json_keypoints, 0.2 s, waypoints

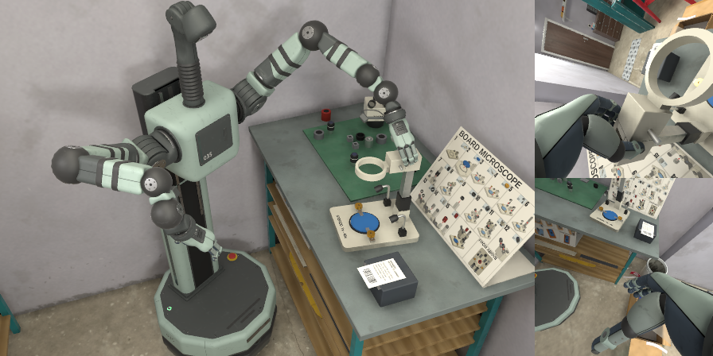R 379 -306 254, -48 5 -88, 71 60 -35, 81, tips 13 -10 103, 18 89 104, 3 90 105, -11 90 102. L 608 320 277, 22 25 -94, -76 65 0, 39, tips 12 -13 104, 18 -65 105, 3 -65 105, -10 -65 102. Base. Camera 1128 -821 1209, -53 56 -64, 74 67 -4
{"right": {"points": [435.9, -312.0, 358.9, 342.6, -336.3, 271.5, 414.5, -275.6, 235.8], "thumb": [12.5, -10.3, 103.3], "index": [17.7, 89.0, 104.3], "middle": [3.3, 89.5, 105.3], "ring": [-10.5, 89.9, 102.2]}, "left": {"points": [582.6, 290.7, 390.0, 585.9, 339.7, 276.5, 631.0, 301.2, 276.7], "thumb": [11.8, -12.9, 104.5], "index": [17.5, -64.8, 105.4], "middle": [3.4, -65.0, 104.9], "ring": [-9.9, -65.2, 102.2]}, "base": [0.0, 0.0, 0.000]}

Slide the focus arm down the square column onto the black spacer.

{"right": {"points": [436.1, -312.1, 358.8, 342.7, -336.3, 271.5, 414.5, -275.6, 235.7], "thumb": [12.5, -10.2, 103.3], "index": [17.8, 89.0, 104.3], "ring": [-10.6, 89.9, 102.2]}, "left": {"points": [583.7, 290.3, 385.8, 592.0, 334.3, 272.3, 625.8, 305.3, 272.3], "thumb": [13.7, -45.9, 93.7], "index": [17.0, -45.9, 100.8], "middle": [3.7, -54.3, 102.2], "ring": [-10.5, -61.2, 101.4]}}
